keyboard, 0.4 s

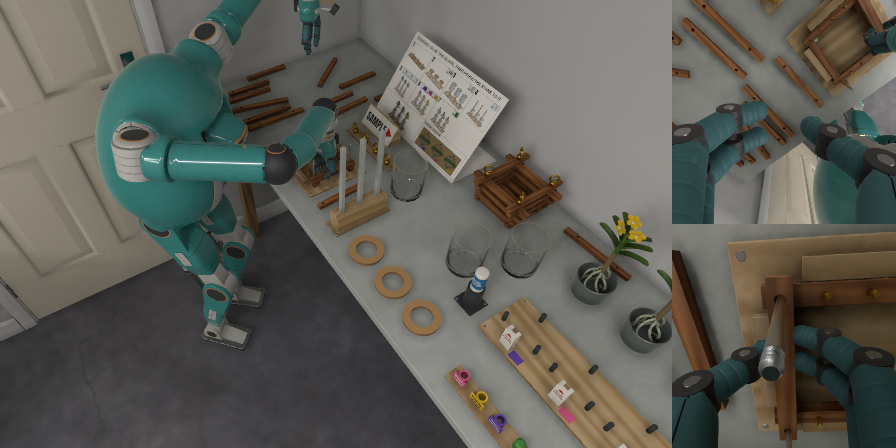R -25 1138 1128, 0 100 -1, -53 1 85, 12, tips 0 -15 145, 12 14 146, -12 14 146. L -68 843 1355, 0 100 0, -21 0 -98, 25, tips 0 22 145, 12 -20 146, -12 -20 146. Base. Camera 1178, 1 78 63, 100 -1 0

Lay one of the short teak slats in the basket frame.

R> z7 thumb 0 -23 9 index 0 20 7 middle 0 20 8 L> d24 f35 w45 q7
